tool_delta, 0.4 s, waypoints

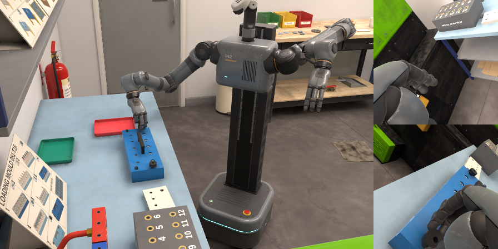R -216 846 1617, -1 100 -1, 44 0 -90, 24, tips 17 25 124, 25 65 125, 6 66 124, -14 43 56. L 503 598 1351, 0 100 1, 40 -1 92, 96, tips 17 13 122, 29 -106 123, 6 -107 125, -18 -107 121. Base. Camera 928, 0 46 89, 100 -1 0

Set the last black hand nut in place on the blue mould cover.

R499501503500501522485t501512497i500494498m500495499r500500500 L500500500 B500500500
